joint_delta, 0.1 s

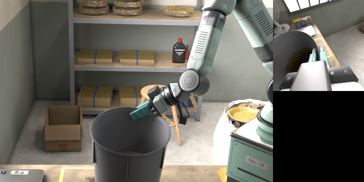R joints -17 29 44 138 50 -51 -40, 345 308 279, 73 35 -59, 48 -88 7, 14. Camera -478 1250 865, 61 -70 -38, -74 -67 4

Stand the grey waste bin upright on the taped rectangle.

R477490504503518482479486
